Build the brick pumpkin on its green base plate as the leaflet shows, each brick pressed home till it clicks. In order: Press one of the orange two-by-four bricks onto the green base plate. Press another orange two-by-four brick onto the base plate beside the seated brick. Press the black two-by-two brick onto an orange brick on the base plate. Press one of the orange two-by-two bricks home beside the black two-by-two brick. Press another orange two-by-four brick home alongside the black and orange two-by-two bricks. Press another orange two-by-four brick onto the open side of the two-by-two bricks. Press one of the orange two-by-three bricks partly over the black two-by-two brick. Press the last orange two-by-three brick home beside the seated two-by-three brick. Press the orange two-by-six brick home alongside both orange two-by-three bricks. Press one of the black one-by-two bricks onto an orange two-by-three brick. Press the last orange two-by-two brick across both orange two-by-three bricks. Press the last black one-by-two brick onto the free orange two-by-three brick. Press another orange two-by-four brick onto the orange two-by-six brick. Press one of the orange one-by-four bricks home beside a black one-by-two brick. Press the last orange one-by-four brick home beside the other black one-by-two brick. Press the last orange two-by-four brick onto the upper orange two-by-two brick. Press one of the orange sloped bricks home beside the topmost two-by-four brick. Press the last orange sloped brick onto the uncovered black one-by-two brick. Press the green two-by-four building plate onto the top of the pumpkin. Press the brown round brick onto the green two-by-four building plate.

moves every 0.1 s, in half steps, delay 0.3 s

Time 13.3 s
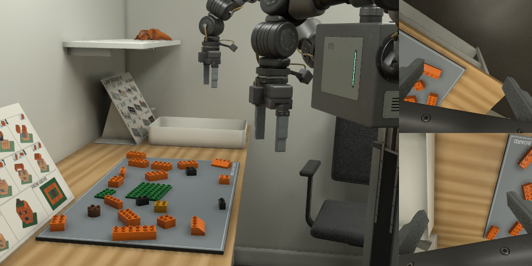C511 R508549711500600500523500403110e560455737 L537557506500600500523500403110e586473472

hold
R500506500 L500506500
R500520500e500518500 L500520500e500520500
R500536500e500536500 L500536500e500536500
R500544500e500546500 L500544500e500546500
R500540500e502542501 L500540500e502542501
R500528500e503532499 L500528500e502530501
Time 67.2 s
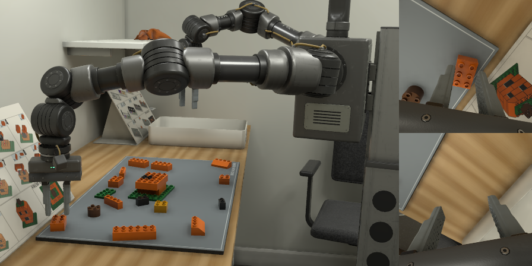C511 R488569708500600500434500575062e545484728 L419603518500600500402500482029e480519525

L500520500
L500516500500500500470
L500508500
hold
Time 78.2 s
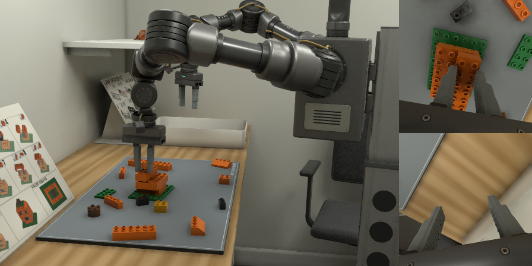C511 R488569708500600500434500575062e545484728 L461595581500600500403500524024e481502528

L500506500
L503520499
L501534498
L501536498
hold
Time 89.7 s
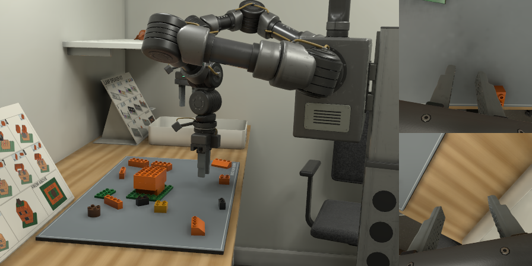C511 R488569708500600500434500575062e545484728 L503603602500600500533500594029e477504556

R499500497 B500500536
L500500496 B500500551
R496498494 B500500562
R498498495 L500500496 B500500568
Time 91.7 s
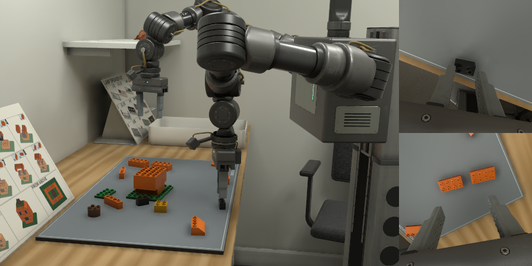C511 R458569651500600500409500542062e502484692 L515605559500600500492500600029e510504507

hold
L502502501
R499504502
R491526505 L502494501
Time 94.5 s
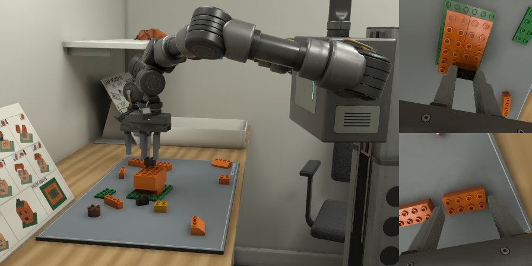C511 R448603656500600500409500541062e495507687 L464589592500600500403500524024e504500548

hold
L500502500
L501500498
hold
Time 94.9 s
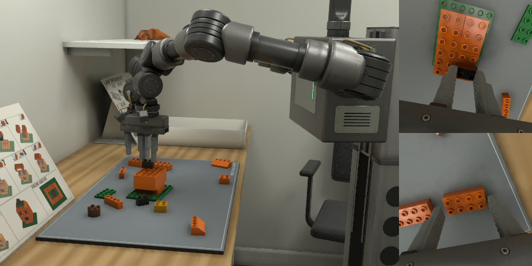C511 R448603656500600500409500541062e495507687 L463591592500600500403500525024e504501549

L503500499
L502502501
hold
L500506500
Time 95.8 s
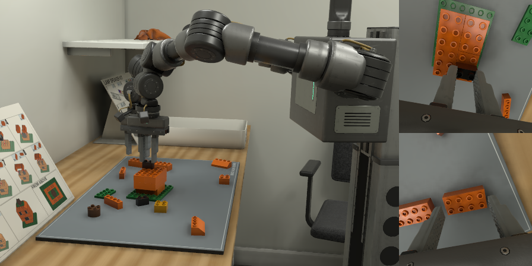C511 R448603656500600500409500541062e494507687 L463592592500600500403500525024e503502549

L500504500
L500502500
hold
hold
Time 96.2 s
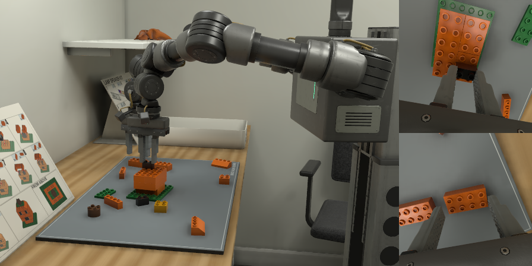C511 R448603656500600500409500541062e494507687 L463592592499600500403499525024e503503549

hold
hold
L500502500500500500510
hold
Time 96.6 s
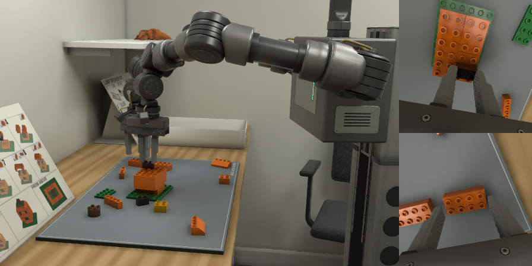C511 R448603656500600500409500541062e495507687 L463592592500600500403500525024e503502549

hold
L500502500
L500494500
L500484500
L517480506500500500495
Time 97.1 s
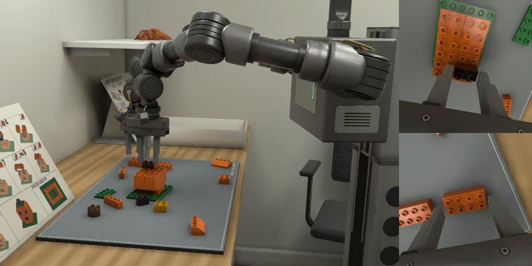C511 R448603656500600500409500541062e495507687 L463592592500600500403500525034e503503549

L545484517500496500500
L579496530500494500500
L607510541500492500500e501498485
L622524546501490498500e499506497
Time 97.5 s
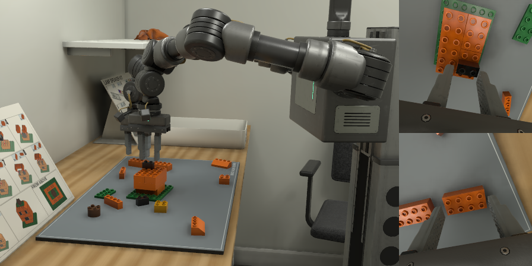C511 R448603656500600500409500541062e495507687 L465589593500600500403500525029e504501549

L626534548501490498500e499510517
L626540548501490498500e500510533
L627544549500490500500e499520548
L618540544500490500500e500528553
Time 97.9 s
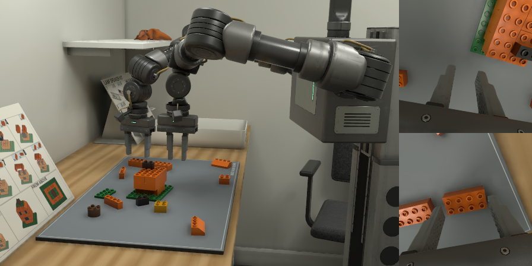C511 R448603656500600500409500541062e495508687 L487592601500600500402500519029e504500546

L598532537501492498500e501528549
L573526528501494498500
L545516517
L524508509
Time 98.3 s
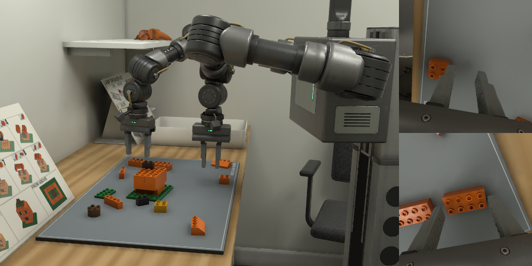C511 R448603656500600500409500541062e495507687 L511600610499600500401499512029e504504554

hold
hold
hold
L499514502
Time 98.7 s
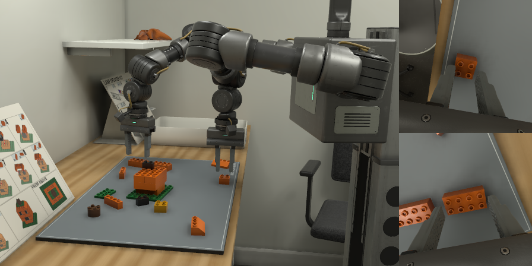C511 R448603656500600500409500541062e495507687 L519603613500600500401500510029e504507561

L501526503
L502526501
L500518500500500500471
hold
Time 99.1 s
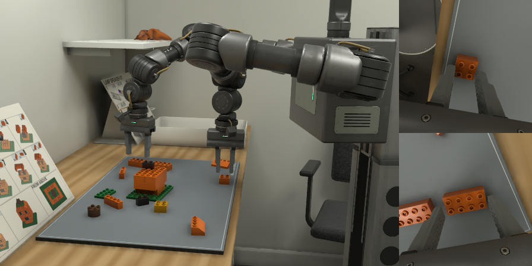C511 R448603656500600500409500541062e495508687 L519606613500600500401500510029e504510561

hold
hold
hold
L500494500
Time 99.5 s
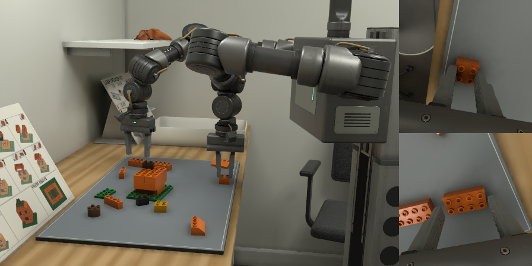C511 R448603656500600500409500541062e495507687 L520608613500600500401500510025e504511561

L495484497
L475472488
L450462474500504500500
L425452463500506500500
L410444456500506500500
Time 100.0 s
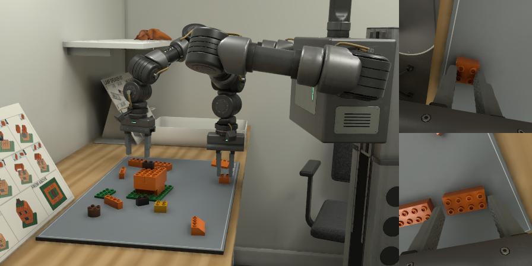C511 R448603656500600500409500541062e495508687 L519606613500600500401500510024e504510561

L403440452500506500500e507448448
L403440452500508500500
L400440453500508500500
L401446452500508500500
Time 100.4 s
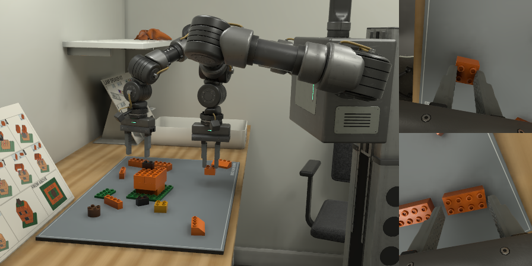C511 R448603656500600500409500541062e495507687 L506597607500600500401500513024e503503551

L396464449499508502500
L394486448499508502500
L401498452499506502500e498504508
L415502460499506502500e499504517
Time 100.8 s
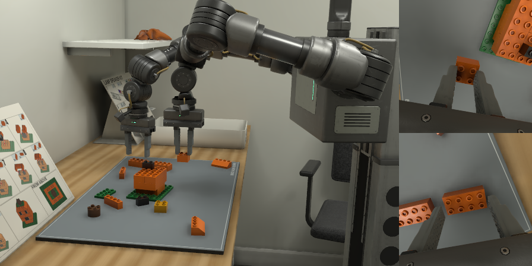C511 R448603656500600500409500541062e495507687 L486585597501600501402501519024e505494543

L440502472
L467502485
L486502493500502500500
L496502498500502500500
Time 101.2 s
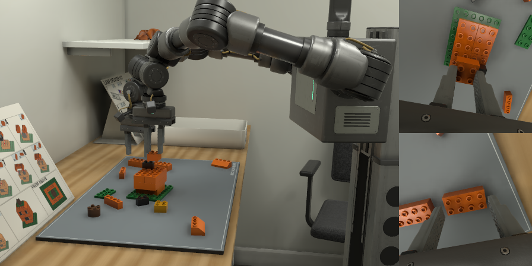C511 R448603656500600500409500541062e495507687 L466584588501600500403501523024e505494544

hold
hold
hold
L502514501
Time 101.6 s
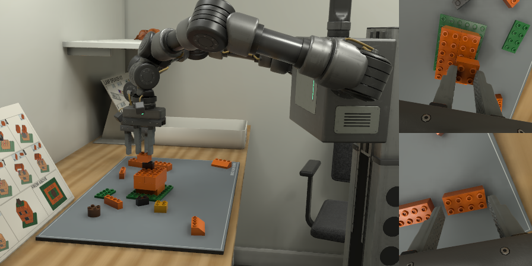C511 R448603656500600500409500541062e495507687 L461584586500600500403500525024e505495545

L504530502
L503534504
L502526505
L501514503
L502508501
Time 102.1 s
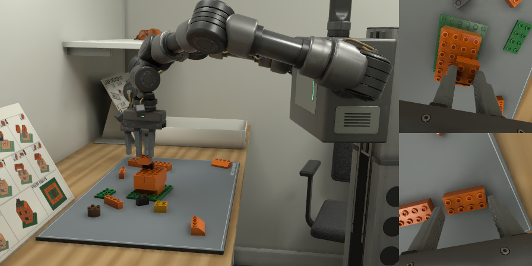C511 R448603656500600500409500541062e495507687 L462587586500600500403500525024e505497545

hold
L502502501
hold
L499502502
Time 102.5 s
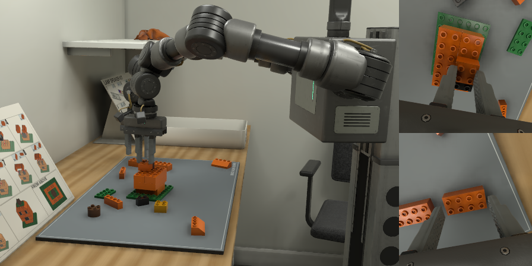C511 R448603656500600500409500541062e495507687 L462591586500600500403500525024e504499545

hold
L500506500
L500520500
L500532500
L500532500
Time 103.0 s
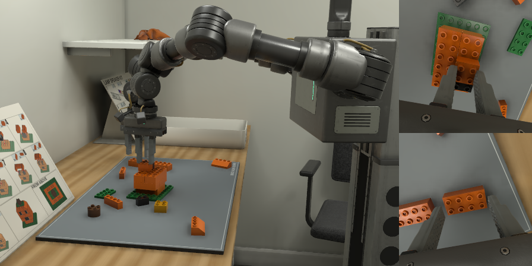C511 R448603656500600500409500541062e495507687 L462591587500600500403500525024e504500546

hold
L500518500
L500504500
L500502500
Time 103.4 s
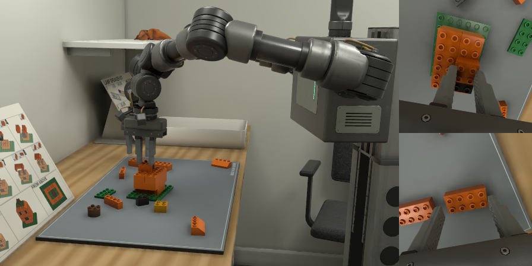C511 R448602656500600500409500541062e494507687 L462592587499600500403499525024e504501546

hold
hold
hold
hold
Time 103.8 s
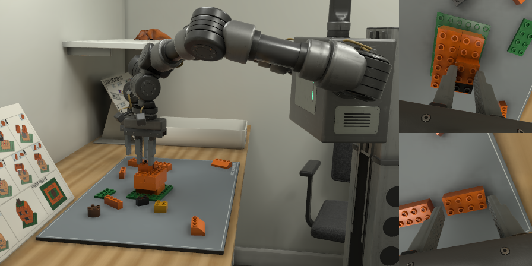C511 R448603656500600500409500541062e495508687 L462592587500600500403500525024e504500546

L500502500501500498510
hold
hold
hold
L500494500
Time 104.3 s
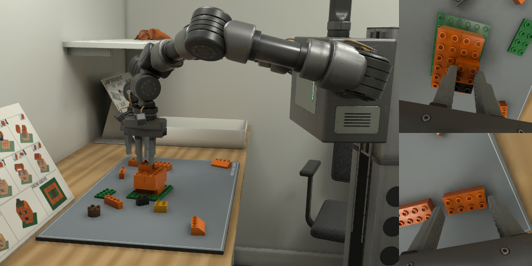C511 R448603656500600500409500541062e495507687 L462592587500600500403500525024e504500545

L503484499
L501478487499488502495
L501480465500468500500
L500488443500448500500
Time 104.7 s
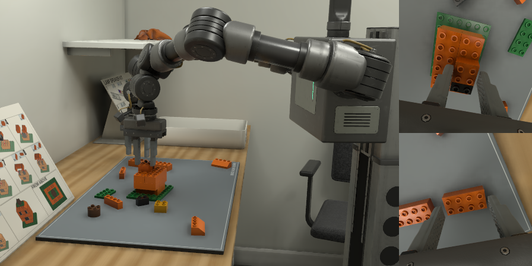C511 R448603656500600500409500541062e495507687 L462592587501600500403500525034e504501545

L501496428500434500500e503498437
L502512426500434500500e502512435
L503532433500438500500e499530440
L503554442500446500500e498544448
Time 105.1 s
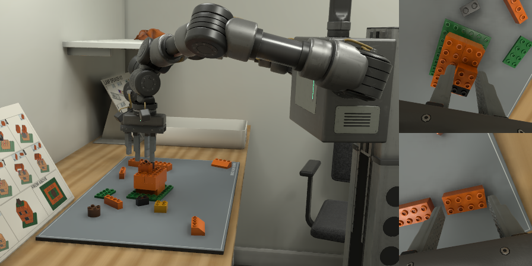C511 R448603656500600500409500541062e495507687 L462588579500600500400500499029e504499536

L501566452500454500500
L500562462500464500500
L500542476500478500500
L501520487500488500500
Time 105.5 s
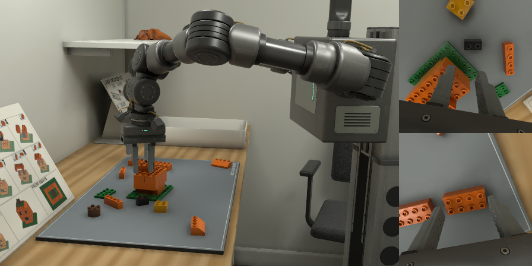C511 R448603656500600500409500541062e495507687 L462595566500600500409500459029e504506525

L502506496
hold
hold
L500500500
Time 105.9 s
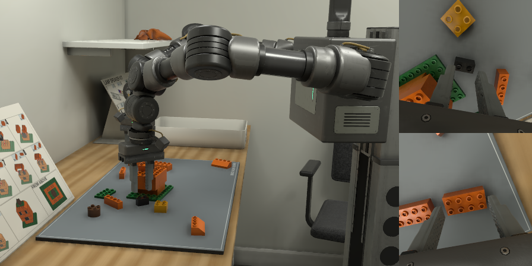C511 R448603656500600500409500541062e495507687 L462603561500600500416500446029e504511522

L500502500
L501512503
L503524504500502500500
L501526503
L500518500500500500470
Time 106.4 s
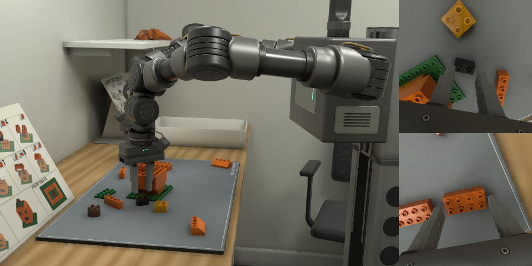C511 R448603656500600500409500541062e495507687 L462603561500600500416500446029e504511522

L500508500
hold
hold
hold
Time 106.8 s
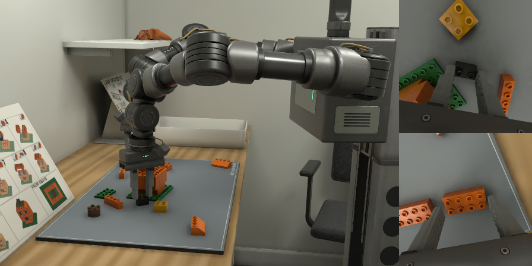C511 R448603656500600500409500541062e495507687 L462608562500600500416500446027e503514523

L500494500
L501482503500502500500
L498456508500510500500
L499434515500520500500
L498410523500530500500
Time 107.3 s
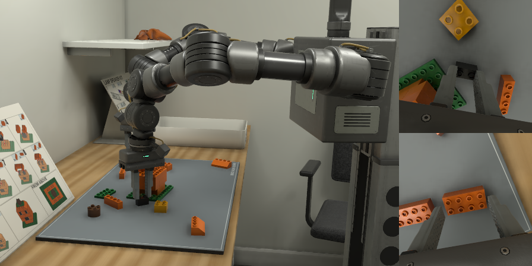C511 R448603656500600500409500541062e495507687 L462607562500600500416500446024e503514523

L497402530500538500500e509426528
L495420544500556500500e507434547
L493448557498572499500
L492478560498576499500
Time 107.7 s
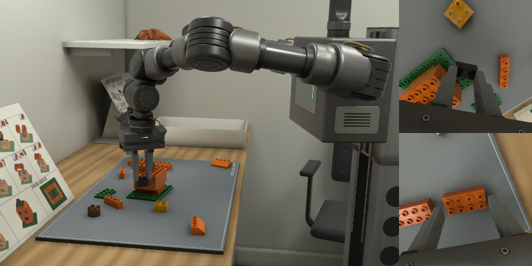C511 R448603656500600500409500541062e495507687 L462593565500600500408500460024e504506524

L491494553500568500500
L496504538502550501500
L499502522502530501500
L500500509502514501500
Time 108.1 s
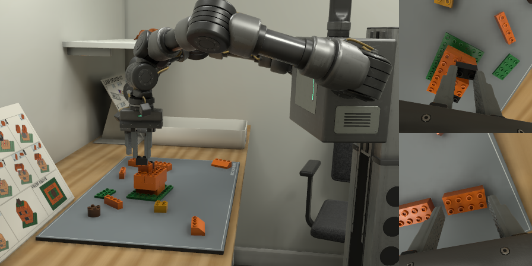C511 R448603656500600500409500541062e495507687 L461583576500600500400500506024e505496535

hold
hold
L499516502
L501530503498500499500
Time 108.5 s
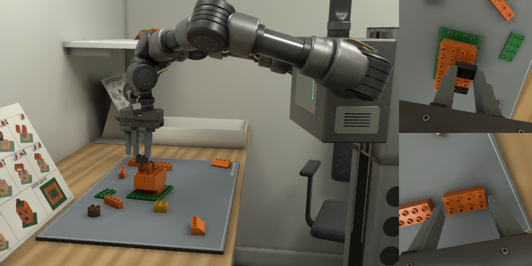C511 R448603656500600500409500541062e495507687 L460584580500600500403500526024e505495541

L503534504
L500524504
L500516504
L501508503
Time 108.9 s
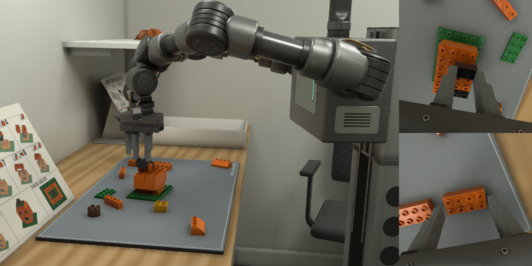C511 R448603656500600500409500541062e495507687 L460588580500600500403501526024e504497541

L503504499
L503502499
L500502500
L497502501
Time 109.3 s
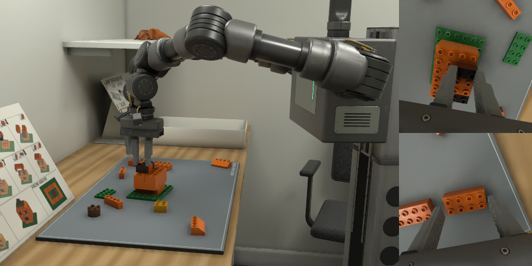C511 R448603656500600500409500541062e495507687 L460591581500600500403500526024e504500542

L499502502
L500506500
L502518501
L500532500
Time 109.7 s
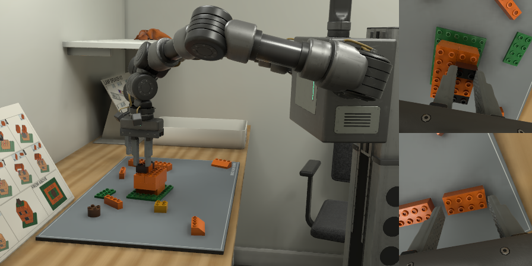C511 R448603656500600500409500541062e495507687 L460591581500600500403501526024e504500542

L500530500
hold
L500518500
L500504500
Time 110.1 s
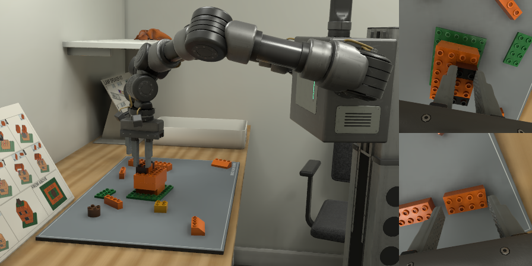C511 R448603656500600500409500541062e495507687 L460592581500600500403500526024e504501542

L500502500
hold
hold
hold
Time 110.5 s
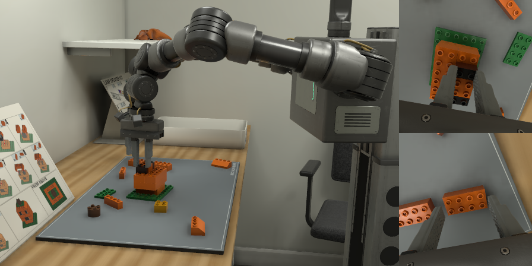C511 R448603656500600500409500541062e495508687 L460592581500600500403500526024e504501542

hold
R502514501 L502502501500500500510
R505526504500502500500
R505528504
R502518501500500500460 L500502500
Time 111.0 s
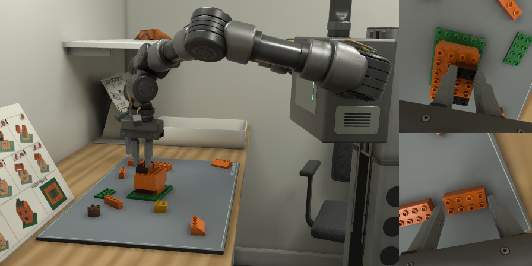C511 R448603656500600500409500541062e495507687 L460592581500600500403500526024e504501542

R500510500500500500460
R499502497500500500460
R500502500500500500490
R500500500500500500490 L500498500
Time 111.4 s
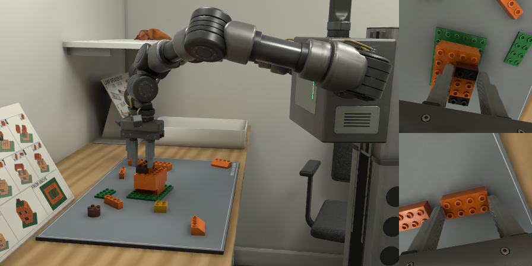C511 R448608656500600500409500542060e494510688 L460592581500600500403500526034e504501542

R500494500500500500490 L500490500
R502482496500502500500 L500482496500502500527
R507466477500514500500 L499482469500508500500e507476477
R516454452500526500500 L497488435500518500500
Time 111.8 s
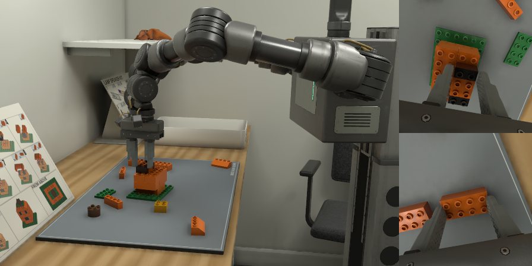C511 R448608656500600500409500542057e494510688 L460592581500600500403500526034e504501542

R523448422500540500500 L495500403500526500500
R530446404500552500500 L494512387502530501500
R532450394500558500500 L493520382500532500500
R534452394500558500500e501478432 L494522380500532500500e512516417
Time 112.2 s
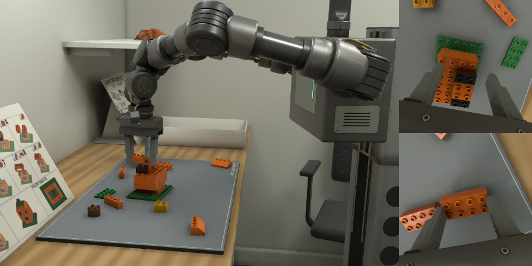C511 R449602652500600500413500550057e494507686 L460589575500600499405500531061e505497537

R533452396501558498500e505468423 L493520382500532500500e515524421
R533452396500560500500e510462417 L493520382500532500500e516526424
R534462390500562500500e514470414 L495518394500530500500e516526437
R535476388500562500500e516480408 L496516410500524500500e515524450
